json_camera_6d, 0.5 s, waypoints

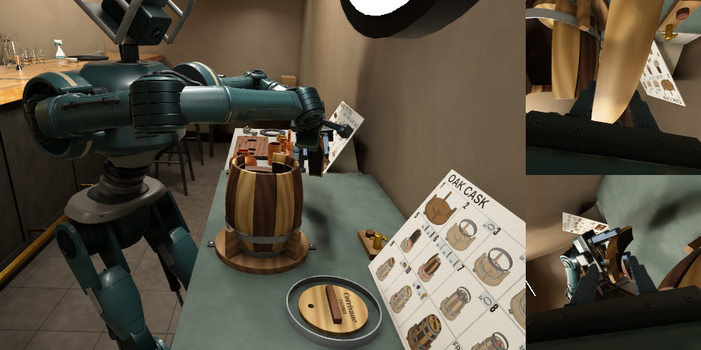R 131 -96 945, 21 22 95, -17 97 -18, 46. L 150 -59 1041, -4 73 -68, 99 -7 -13, 48. Base. Camera 531, 4 -93 -36
{"right": {"position": [0.131, -0.096, 0.945], "rotation": [0.963, 0.130, -0.237, -0.175, 0.968, -0.181], "gripper": 0.046}, "left": {"position": [0.150, -0.059, 1.041], "rotation": [0.143, 0.682, 0.717, 0.989, -0.067, -0.134], "gripper": 0.048}, "base": [0.000, 0.000, 0.000]}

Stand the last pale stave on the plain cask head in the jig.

{"right": {"position": [0.135, -0.092, 0.962], "rotation": [0.963, 0.130, -0.237, -0.176, 0.967, -0.186], "gripper": 0.000}, "left": {"position": [0.150, -0.059, 1.041], "rotation": [0.143, 0.683, 0.717, 0.989, -0.067, -0.134], "gripper": 0.038}, "base": [0.000, 0.000, 0.000]}
